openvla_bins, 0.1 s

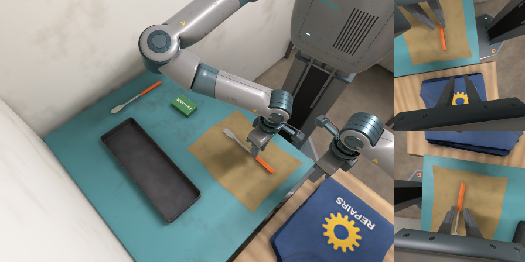R 209 67 939, -1 51 86, -74 58 -35, 28. L 368 133 842, -1 50 86, 74 -58 35, 29. Base. Camera 899, 1 -51 -86

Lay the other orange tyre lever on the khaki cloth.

127 128 128 128 128 128 56 128 128 128 128 128 128 58 128 128 128
